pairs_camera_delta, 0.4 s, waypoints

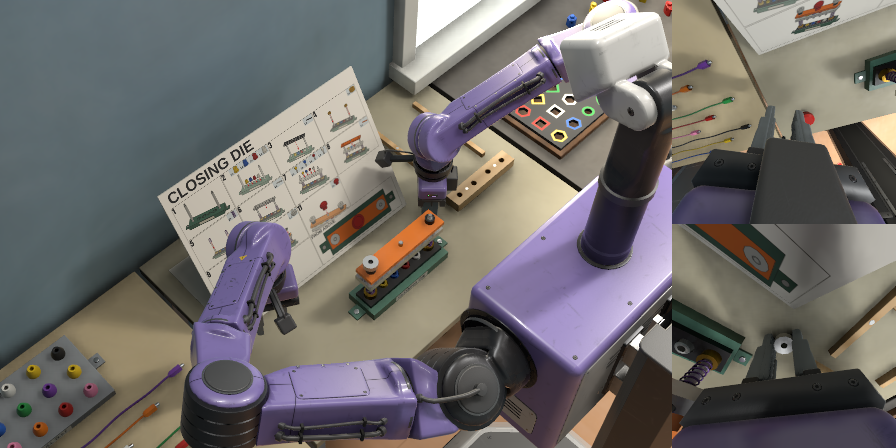R 174 -26 1834, 2 58 81, 3 -81 58, 25. L -105 157 1568, 3 58 81, 97 -21 12, 26. Base. Camera 1496, -2 -58 -81

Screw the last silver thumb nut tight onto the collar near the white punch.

R: position x=-1 y=-21 z=-31 rotation rx=+0.0 ry=+0.0 rz=-0.1 grip=-10 | L: position x=+0 y=+0 z=+0 | base forward=+0 left=+0 turn_left=+0.0
